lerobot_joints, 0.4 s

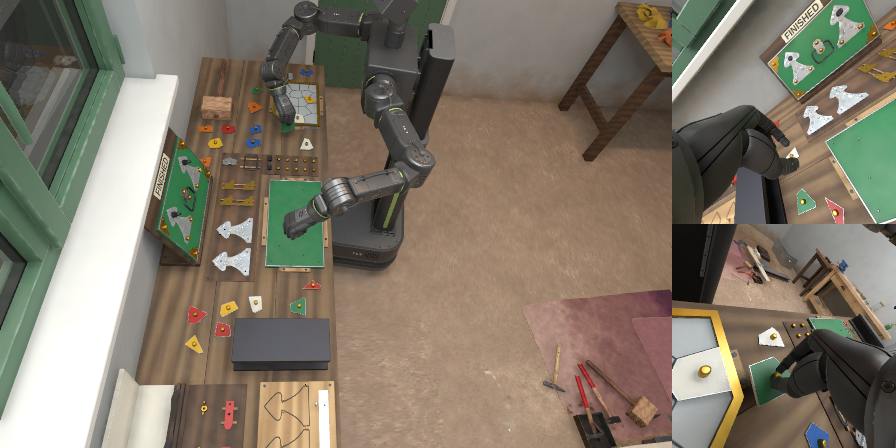R joints 86 12 -101 90 120 -59 -68, 387 90 59, 1 0 -100, -68 73 0, 1, tips 13 29 105, 14 48 106, 6 37 54, -8 35 49, -18 35 44. L joints 83 116 -72 79 106 -68 -24, 269 706 231, 0 -1 -100, -97 -24 0, 10, tips 12 -24 105, 13 -55 105, 5 -37 62, -9 -34 55, -18 -33 50. Torso joints 666. Base. Camera 205 1384 1251, -4 -58 -81, -99 -10 11
{"right_j1.pos": 85.8, "right_j2.pos": 12.4, "right_j3.pos": -100.8, "right_j4.pos": 90.1, "right_j5.pos": 120.0, "right_j6.pos": -59.5, "right_j7.pos": -67.7, "right_grip.pos": 1, "right_thumb_x.pos": 12.7, "right_thumb_y.pos": 29.4, "right_thumb_z.pos": 104.7, "right_index_x.pos": 14.0, "right_index_y.pos": 48.3, "right_index_z.pos": 106.2, "right_middle_x.pos": 5.7, "right_middle_y.pos": 37.2, "right_middle_z.pos": 54.3, "right_ring_x.pos": -8.4, "right_ring_y.pos": 35.0, "right_ring_z.pos": 48.9, "right_little_x.pos": -17.9, "right_little_y.pos": 35.0, "right_little_z.pos": 44.0, "left_j1.pos": 83.1, "left_j2.pos": 116.2, "left_j3.pos": -71.9, "left_j4.pos": 78.5, "left_j5.pos": 105.5, "left_j6.pos": -68.3, "left_j7.pos": -24.5, "left_grip.pos": 12, "left_thumb_x.pos": 12.5, "left_thumb_y.pos": -23.5, "left_thumb_z.pos": 104.6, "left_index_x.pos": 12.8, "left_index_y.pos": -54.9, "left_index_z.pos": 105.4, "left_middle_x.pos": 5.0, "left_middle_y.pos": -36.7, "left_middle_z.pos": 62.3, "left_ring_x.pos": -8.9, "left_ring_y.pos": -33.7, "left_ring_z.pos": 55.5, "left_little_x.pos": -18.0, "left_little_y.pos": -32.6, "left_little_z.pos": 49.8, "t1.pos": 665.6, "forward.pos": 0.0, "left.pos": 0.0, "turn_left.pos": 0.0}

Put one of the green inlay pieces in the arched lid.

{"right_j1.pos": 89.5, "right_j2.pos": 41.4, "right_j3.pos": -103.4, "right_j4.pos": 111.2, "right_j5.pos": 119.4, "right_j6.pos": -59.1, "right_j7.pos": -68.5, "right_grip.pos": 0, "right_thumb_x.pos": 13.7, "right_thumb_y.pos": 38.6, "right_thumb_z.pos": 101.8, "right_index_x.pos": 15.2, "right_index_y.pos": 38.3, "right_index_z.pos": 102.9, "right_middle_x.pos": 5.7, "right_middle_y.pos": 37.1, "right_middle_z.pos": 54.9, "right_ring_x.pos": -8.5, "right_ring_y.pos": 34.8, "right_ring_z.pos": 49.1, "right_little_x.pos": -17.6, "right_little_y.pos": 35.1, "right_little_z.pos": 43.7, "left_j1.pos": 83.1, "left_j2.pos": 115.8, "left_j3.pos": -85.3, "left_j4.pos": 73.6, "left_j5.pos": 103.2, "left_j6.pos": -53.4, "left_j7.pos": -16.4, "left_grip.pos": 12, "left_thumb_x.pos": 12.3, "left_thumb_y.pos": -23.9, "left_thumb_z.pos": 104.6, "left_index_x.pos": 12.6, "left_index_y.pos": -55.4, "left_index_z.pos": 105.5, "left_middle_x.pos": 5.0, "left_middle_y.pos": -36.4, "left_middle_z.pos": 62.4, "left_ring_x.pos": -7.9, "left_ring_y.pos": -33.7, "left_ring_z.pos": 55.5, "left_little_x.pos": -17.6, "left_little_y.pos": -32.7, "left_little_z.pos": 50.4, "t1.pos": 662.8, "forward.pos": 0.0, "left.pos": 0.0, "turn_left.pos": 0.0}
